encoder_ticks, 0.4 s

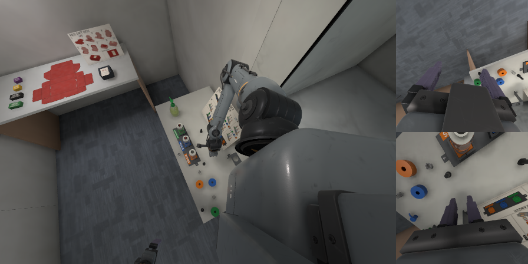R joints 20 66 -97 112 -19 -43 -89, 121 -315 167, 0 -1 -100, 27 -96 0, 25. L joints -20 2 -3 122 3 -103 1, 315 235 314, 0 0 -100, 0 -100 0, 94. Torso joints 762. Base. Head -80 66. Camera 170 -58 1072, 7 -40 -91, -98 -18 0
2277,2804,945,3321,1828,1555,1033,25,1825,2068,2011,3438,2079,881,2060,94,762,0,0,2048,1139,2800

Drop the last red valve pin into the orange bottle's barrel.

2186,2753,835,3334,2088,1475,933,25,1825,2069,2010,3439,2079,880,2060,94,761,0,0,2048,1140,2800
